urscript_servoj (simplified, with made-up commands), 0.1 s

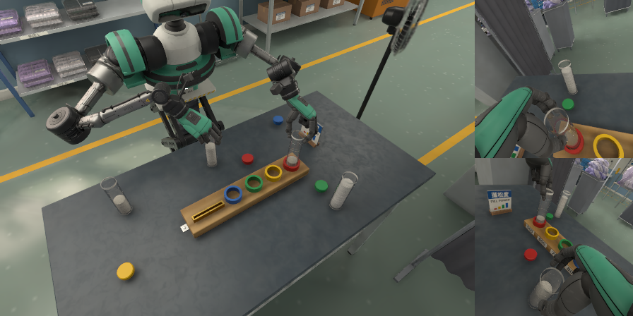R joints 64 59 -50 135 68 -72 49, 407 -70 150, -12 25 -96, 90 43 0, 61, tips 15 9 124, 24 85 125, 6 85 125, -10 40 66, -21 39 59. L joints 67 36 -43 106 32 -100 80, 598 170 181, 18 -22 -96, -82 -58 -2, 36, tips 15 -20 124, 24 -72 126, 6 -70 126, -10 -43 56, -22 -42 51. Torso joints 219. Base. Camera 1017 -330 786, -56 35 -75, 53 85 0
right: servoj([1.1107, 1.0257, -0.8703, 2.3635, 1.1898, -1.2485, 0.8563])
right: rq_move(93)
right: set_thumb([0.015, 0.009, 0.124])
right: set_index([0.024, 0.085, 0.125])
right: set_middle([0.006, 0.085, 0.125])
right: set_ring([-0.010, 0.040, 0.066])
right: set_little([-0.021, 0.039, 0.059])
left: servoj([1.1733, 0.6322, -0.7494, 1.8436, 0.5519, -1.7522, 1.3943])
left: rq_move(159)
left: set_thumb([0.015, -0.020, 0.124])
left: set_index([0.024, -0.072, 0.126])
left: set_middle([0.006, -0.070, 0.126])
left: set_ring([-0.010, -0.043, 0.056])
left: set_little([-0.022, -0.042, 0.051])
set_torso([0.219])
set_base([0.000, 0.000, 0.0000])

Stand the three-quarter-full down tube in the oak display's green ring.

right: servoj([1.1049, 1.0253, -0.8744, 2.3601, 1.1828, -1.2427, 0.8532])
right: rq_move(140)
right: set_thumb([0.015, 0.019, 0.124])
right: set_index([0.024, 0.074, 0.125])
right: set_middle([0.006, 0.075, 0.125])
right: set_ring([-0.010, 0.040, 0.065])
right: set_little([-0.022, 0.038, 0.060])
left: servoj([1.1733, 0.6269, -0.7528, 1.8412, 0.5419, -1.7611, 1.4077])
left: rq_move(195)
left: set_thumb([0.015, -0.022, 0.124])
left: set_index([0.024, -0.071, 0.126])
left: set_ring([-0.011, -0.043, 0.056])
set_base([0.000, 0.000, -0.0001])
